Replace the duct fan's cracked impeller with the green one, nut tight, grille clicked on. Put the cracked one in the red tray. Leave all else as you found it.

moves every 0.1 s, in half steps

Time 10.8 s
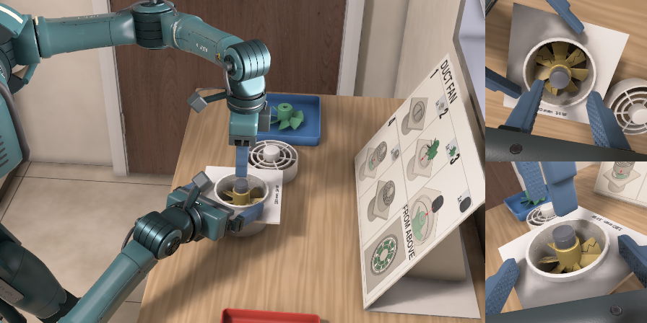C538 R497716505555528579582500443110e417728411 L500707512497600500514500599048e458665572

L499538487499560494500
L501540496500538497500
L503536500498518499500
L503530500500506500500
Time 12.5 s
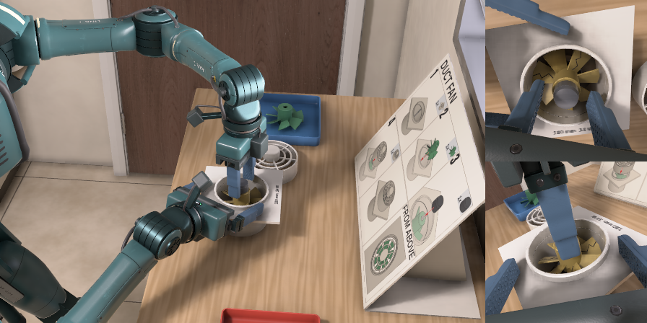C538 R497716505555528579582500443110e417727411 L500717510500600500545500589048e458669572

L503504500500500500460
L500504500500500500460
L500502500500500500462
hold
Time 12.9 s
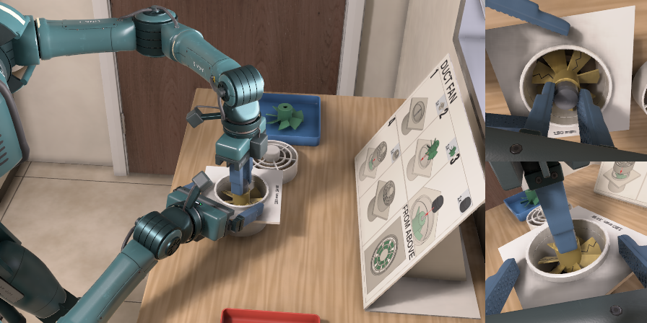C538 R497716505555528579582500443110e417727411 L500718510501600500545500589026e458669572

hold
hold
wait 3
L503502500499482502500
L503502500499448502500
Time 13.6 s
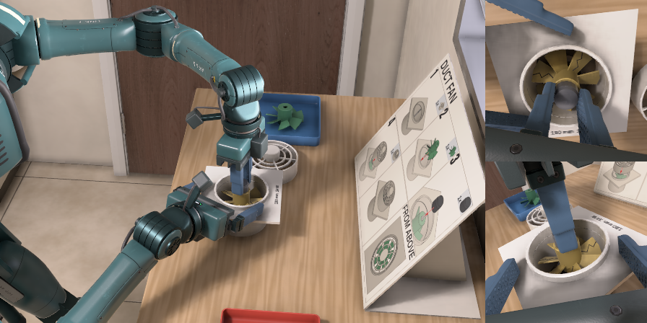C538 R497716505555528579582500443110e417727411 L500718510500600500536500593025e458669572

L503502500499416502500
L503502500499398502500
L503502500499390502500
L503502500497386500500
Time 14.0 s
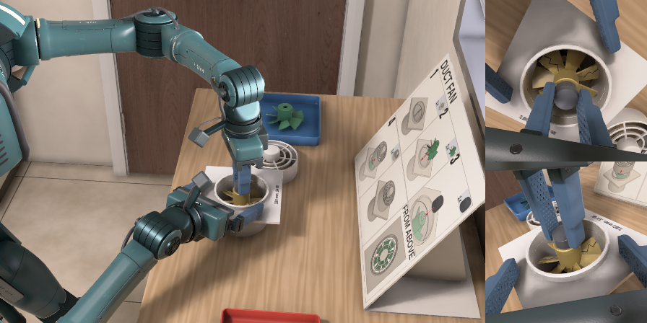C538 R497716505555528579582500443110e417727411 L500718510500600501464499593025e458670572

L503502500497384500500
L503502500498384499500
L503502500498384499500
L503502500498386499500
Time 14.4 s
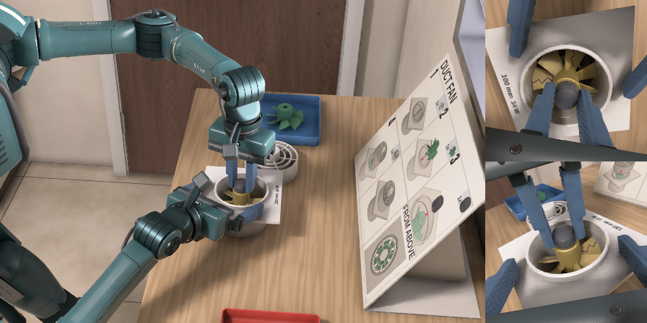C538 R497716505555528579582500443110e417727411 L500718510500600501406499535025e458670572

L503502500498386499500
L503502500498386499500
L503502500498386499500
L503502500498384499500
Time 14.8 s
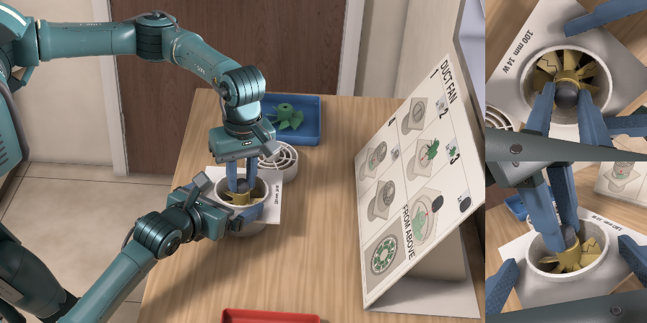C538 R497716505555528579582500443110e417727411 L500718510499600500411500455025e458671572

L503502500500384497500
L503502500500386497500
L503502500498386499500
L503502500500386500500
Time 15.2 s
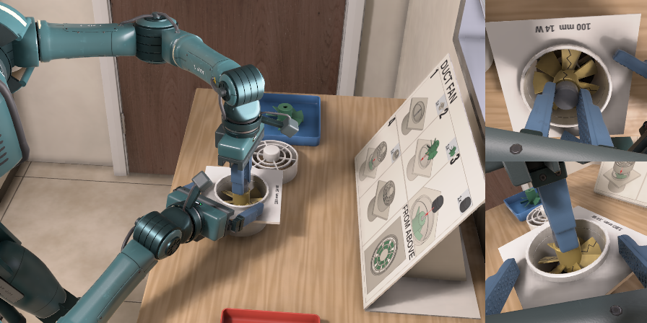C538 R497716505555528579582500443110e417727411 L500718510500600500474500404025e458673572

L503502500500386500500
L503502500500384500500
L503502500500384500500
L503502500500386500500
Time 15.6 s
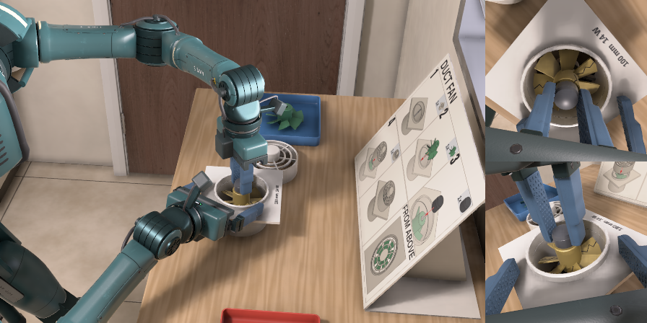C538 R497716505555528579582500443110e417727411 L500718510500600500554500416025e458674571

L503502500500386500500
L503500500500384500500e498512499
L503500500500390500500
L503498500500404500500
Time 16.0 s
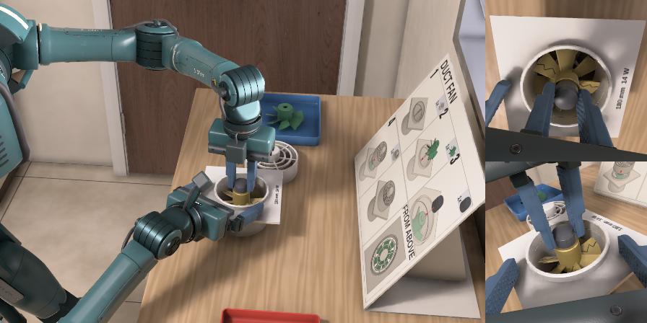C538 R497716505555528579582500443110e418728411 L500717510500600501598500480025e458676571

L503498500498430499500
L503498500498464499500
hold
hold
